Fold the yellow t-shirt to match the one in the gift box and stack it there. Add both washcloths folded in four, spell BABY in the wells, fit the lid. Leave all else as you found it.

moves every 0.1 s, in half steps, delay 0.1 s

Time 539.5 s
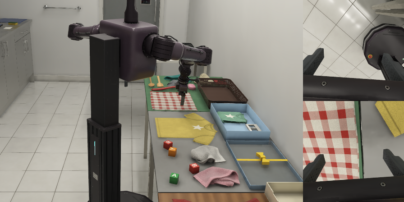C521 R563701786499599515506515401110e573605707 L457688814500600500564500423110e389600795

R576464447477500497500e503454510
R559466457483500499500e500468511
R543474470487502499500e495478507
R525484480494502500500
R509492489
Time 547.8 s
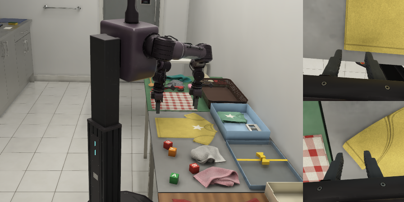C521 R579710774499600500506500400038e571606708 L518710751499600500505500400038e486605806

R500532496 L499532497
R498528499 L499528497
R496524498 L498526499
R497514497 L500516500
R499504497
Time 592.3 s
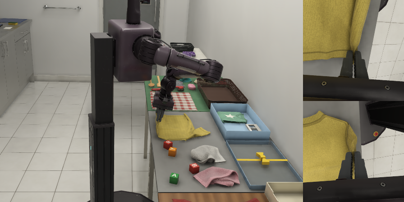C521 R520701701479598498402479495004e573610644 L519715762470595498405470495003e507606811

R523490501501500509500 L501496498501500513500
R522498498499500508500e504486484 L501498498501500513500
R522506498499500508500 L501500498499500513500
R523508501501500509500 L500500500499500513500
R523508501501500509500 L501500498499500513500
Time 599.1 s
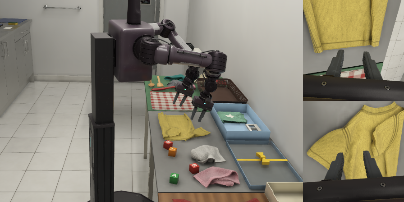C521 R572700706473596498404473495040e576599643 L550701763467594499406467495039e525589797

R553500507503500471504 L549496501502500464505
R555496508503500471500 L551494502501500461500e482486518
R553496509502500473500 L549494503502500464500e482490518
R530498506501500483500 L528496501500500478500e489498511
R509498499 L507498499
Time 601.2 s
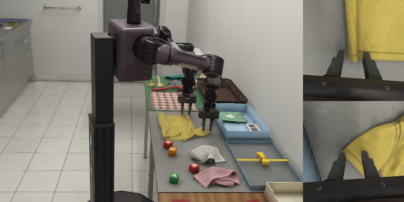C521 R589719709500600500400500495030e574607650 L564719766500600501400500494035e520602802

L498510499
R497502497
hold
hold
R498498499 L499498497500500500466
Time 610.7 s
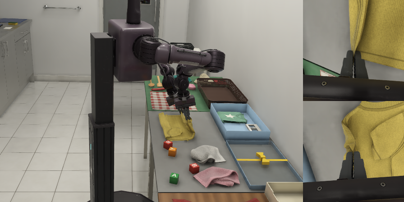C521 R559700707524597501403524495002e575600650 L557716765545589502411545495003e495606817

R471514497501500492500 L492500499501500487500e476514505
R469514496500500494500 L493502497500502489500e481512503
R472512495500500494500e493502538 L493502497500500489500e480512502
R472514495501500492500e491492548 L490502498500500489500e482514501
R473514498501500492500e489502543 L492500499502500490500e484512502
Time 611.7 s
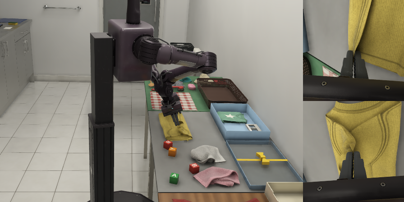C521 R545710706537593502407537495002e570607667 L554717765560580503420560496003e484612819

R482522497500500494500 L493502497500500494500e490512498
R480524496500500494500 L493502497500500494500e494510498
R484522498 L494500498500500494500
R490512498
R494504498501500498500 L499500497
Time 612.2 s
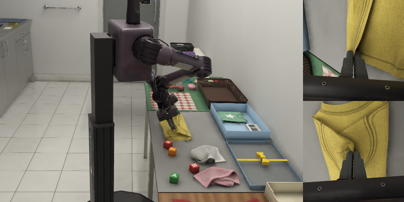C521 R541716706541591502409541495002e566614673 L552718765564577503423564496003e482615819

hold
R499498497
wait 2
L499498497
L500498496
hold
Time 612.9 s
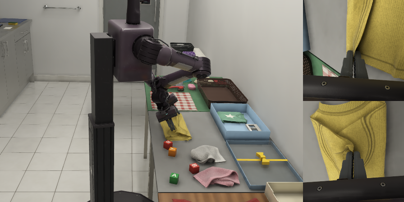C521 R540717706542591502409542495002e565615674 L552718765564577503423564496003e482615819

hold
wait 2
R499496497500500500514 L501496498501500498513
R499494497500500500515 L498496499501500498514
R496490498e498488510 L493492497500500500500
R492484499e497482518 L488488497500500500515e483498504
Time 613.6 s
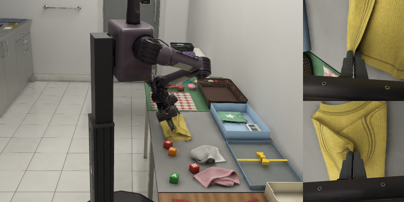C521 R540716706542591502409542495004e565614673 L553718765565576504424565496003e482615819

R490482498e496480520 L486484498e479498504
R490482498e498480516 L484484498
R493482497e496480516 L486484497
R493480497500500500503e498476516 L486482497
R493470497e495464522 L486470498
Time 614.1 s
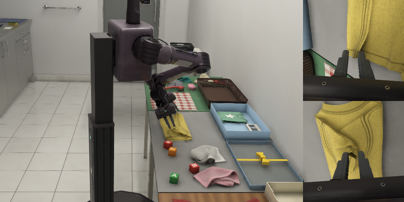C521 R538712706542591502409542495017e565609678 L549714765564576503424565496018e478614820

R494460498500500500505e498454521 L486454497500500500505
R493458497e500472506 L484448496
R494474498e502492496 L486450497
Re502502494 L493468497
R502498496
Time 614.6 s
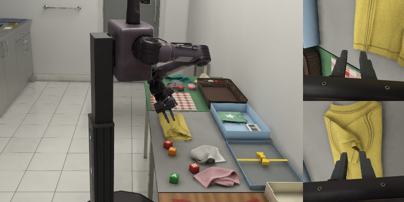C521 R537703706542591502409542495022e565602681 L545702765564576503424564496023e470607823

hold
hold
hold
R496500498
hold
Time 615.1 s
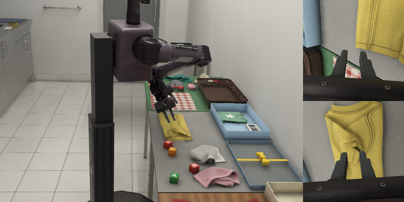C521 R537703706542591502409542495022e565602681 L546702765564576503424565496023e470607823

hold
hold
B500500504
B500500515
B500500531
B500500547
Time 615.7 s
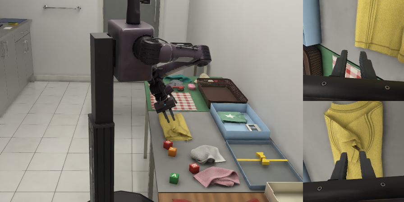C521 R537703707542591503409542494022e565602683 L544702766564576505424564495023e467607823

B500500558
B500500565
B500500568
B500500567
R500498496501500498500 B500500562
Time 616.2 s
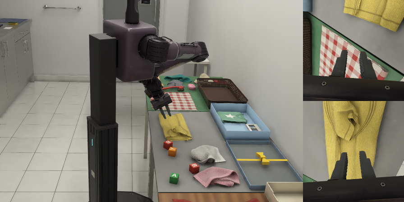C521 R531703722540591512413542474022e564602705 L526702781562576519427564478023e438607820

B500500552
B500500539
B500500524
hold
hold
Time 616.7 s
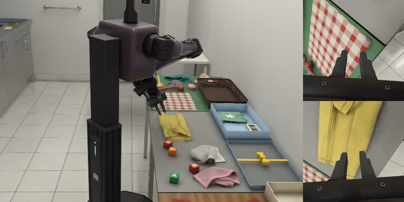C521 R525703733538590519419543459022e560602722 L509702790558576529432565465023e416607813

hold
hold
hold
R509500510495488502500e515474495 L505500487492488503500
R521500522491474505503e526446489 L512502477485476509503
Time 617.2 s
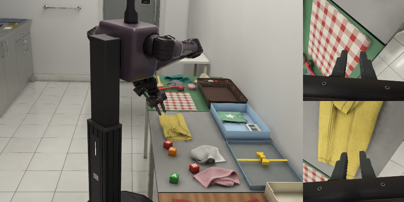C521 R525703733538591519420542458022e561600722 L509702790557577529432564464023e417608813

R530498527491470507500e535446478 L515502474483472510500
R528500527491470507504 L515502474483470510504
R524500527491470507500 L513502473483470510500
R522498526489470506500 L511500474485470511505
R524498527489470506500 L508500475485470511500
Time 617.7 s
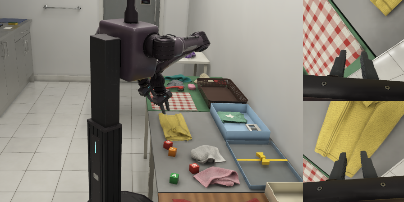C521 R532703741527594519433532433026e570589715 L514703783542586529440550437028e429616814

R524498527491470507503 L509502473483470510500
R525498528491470507500 L511504474483470510500
R526498526491468507500e521488476 L511502472483470510503
R524500525491470507500e524504473 L511502472483470510500e575524485
R524498525491470505503e521512474 L511502472484470513500e576506494
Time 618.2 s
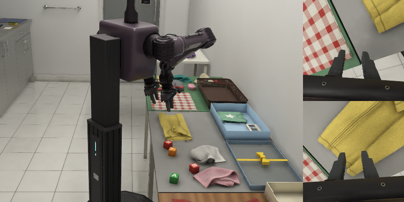C521 R539703749516598515453521414029e575586709 L517703777526593524457534416031e445628810

R524498525491470505500e513506484 L511500472484472513500e569496496
R524500525491470507500e509508489 L512500470483470510503e563484500
R524498527489470506500e508514490 L511500472483470510500e559474503
R524498525489470506503e505516493 L511498472483470510500e552476500
R524498525491470505500e498508504 L514498471483472510500e545482497
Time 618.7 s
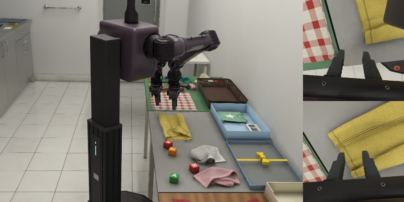C521 R546703757507599509479510403035e578588705 L521703770511598514480516403034e462624809

R525500523491470505500 L514498471484472508500e539484494
R526498526490470504500 L512498470484470508500e535484495
R523498522490472504500 L511500472485472509503e530484495
R514498514494482504500 L508498481491484507500e521490496
L503498493
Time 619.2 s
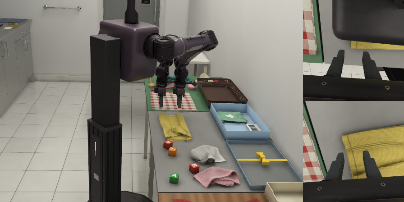C521 R553703763501600501503501400035e575587709 L524704763501600502504502400034e469620808

hold
hold
hold
hold
hold
hold
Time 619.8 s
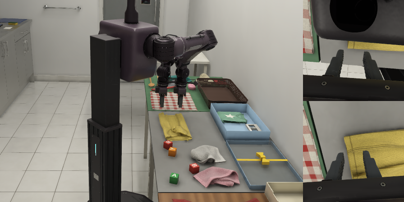C521 R553703764500600500506500400035e575587709 L524704762500600500506500400037e470620808

L498500499
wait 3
R499512497500498500500 L500512496501498498500e504494502
R500524496500496500500 L500524494499496497500e509490499
R502530496500496500500 L503528493500496500500
R501530498500496500500 L503528493500496500500e502520490
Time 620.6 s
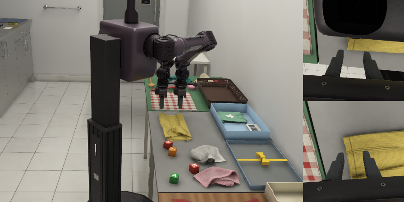C521 R553706764500600500507500400035e575589710 L524706762500600500507500400037e471619808

R501530498501496498500 L502530490500496500500
R501528498501496498500e496532505 L501528492501494498500
R499526497e499534497 L500526494
R499524497e500534496 L499526497
R501524498e495528502 L501524498
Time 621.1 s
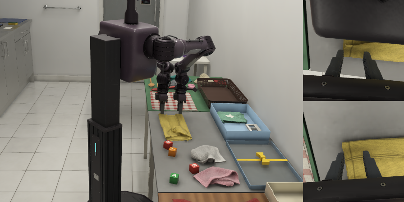C521 R554715764500600500511500401035e574596711 L525715760501600500511500401037e471624806

R499524497e491520505 L499524497
R499512497 L498512499500500500497
R499504497 L498502499500500500496
L499498497500500500509
hold
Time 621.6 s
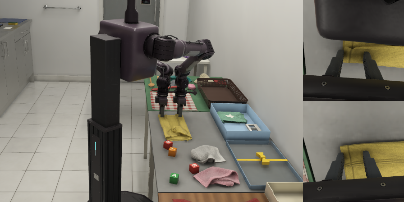C521 R554719764500600500511500401035e573600711 L525719761501600500511500401037e471625805

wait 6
R499498497 L499498497
hold
hold
R499500497 L499500497
R499502497 L499502497
R499506497 L499504497
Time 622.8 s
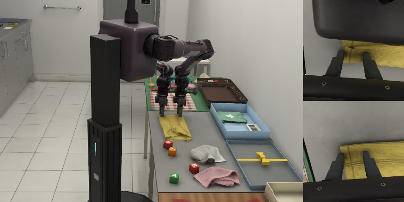C521 R554719764500600500511500401035e573600711 L525719760500600500511500401036e471625804

R498506499 L499506497
R498506499 L499506497
R499506497 L498504499
R499506497 L498504499
hold
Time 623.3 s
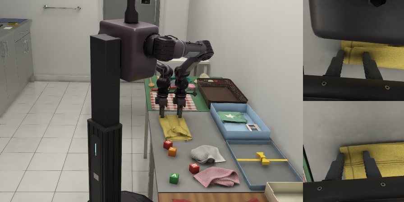C521 R554721764500600500511500401035e572602711 L525721760501600500511500401036e471626804

L500504500
R499506497
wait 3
L498504499
R499506497500500500497 L498504499500500500496
hold
R499504497
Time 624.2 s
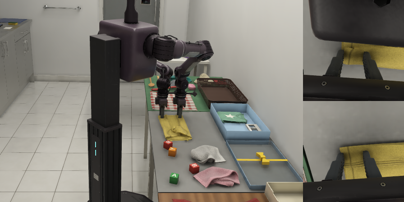C521 R554721764500600500511500401035e572602711 L525721760501600500511500401036e471626804

hold
R499506497
L499502497
R499506497500500500496 L499502497500500500496
L498504499
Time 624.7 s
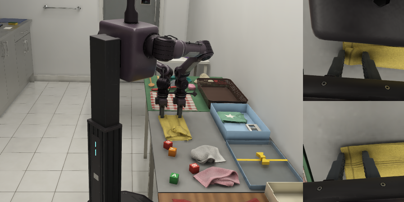C521 R554721764500600500511500401032e572602711 L525721760501600500511500401032e471626804

L498504499
hold
R500504496500500500496 L498504499500500500496
hold
R499506497500500500497
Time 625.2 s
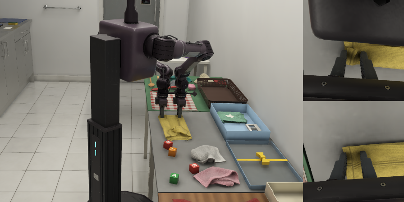C521 R554721764500600500511500401025e572602711 L525721760501600500511500401025e471626804

hold
R500506496499500502497 L498506499500500500495
hold
hold
hold
R500506496498500499496 L498504499502500501496
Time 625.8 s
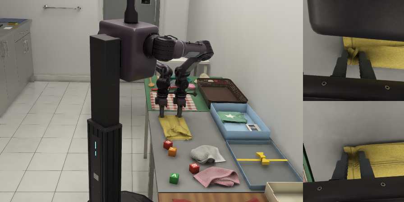C521 R554721764500600500511500401020e572602711 L525721760501600500511499401020e471626804

hold
L498506499
hold
R500506496500500500496 L498506499499500502495
hold
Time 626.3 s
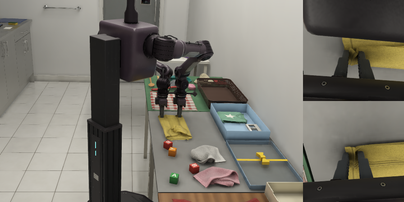C521 R554721764500600500511500401013e572602711 L525721760501600500511500401013e471626804

L498504499
hold
R500506496500500500497 L498506499500498500496
R500506496500500500497
R500506496500500500497 L498504499
hold
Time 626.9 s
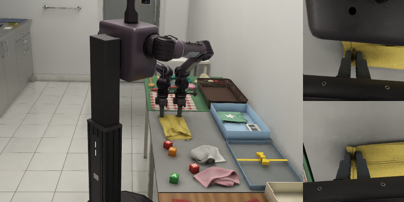C521 R554721764500600500511500401010e572602711 L525721760501600499511499401008e471626804

L498506499502500501497
hold
hold
L497504501500500500500
R499506497498500499495
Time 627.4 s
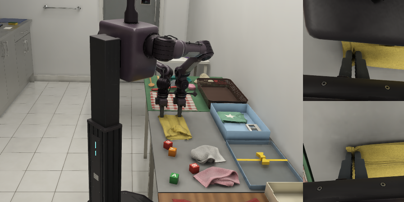C521 R554721764500600500511500401005e572602711 L525721760501600500511500401006e472626804

L498506499500500500490
R500506496500500500500 L498506499
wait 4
L498504499
hold
hold
R498496495499500502500 L498494499501500498500
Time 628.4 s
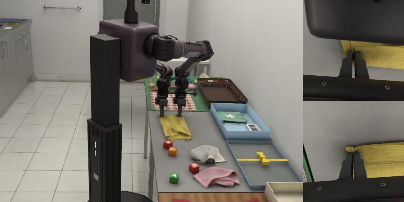C521 R554721764500600500511500401003e572602711 L525721760501600500511500401005e471626804

R499484493498500504500 L499482497502500496500
R499476491498500506500 L500474494
R499470491 L499470491502500496500
R498470488500498504500 L499470491
R501470487 L500472489502500496500e510480506
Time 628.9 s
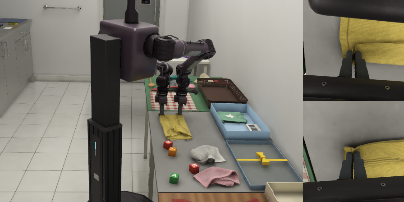C521 R554717763497600499511500401003e575599709 L526716759503600500511500401005e470625805

R501472487498500504500 L501472487e519470508
R502472486 L499470487501500498500e515474506
R501470487498500504500 L499470487501500498500e515474506
R500470485 L500472485499500497500e517468505
R499470480501500503500 L502470479499500497500e523464503
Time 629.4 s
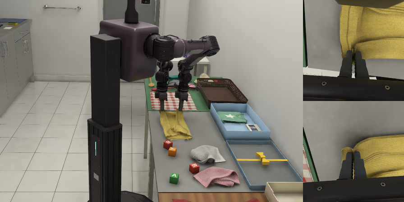C521 R554708760493600499511499401003e579592704 L526708756506600501511501401005e475617807

R500470474500500504500 L502468475502500496500e529464499
R502468473 L502468473e528472496
R502468473498500504500 L502468473501500498500e526472495
R502468473 L501468472499500497500e523468496
R501470472499500502500 L501470472e525472491
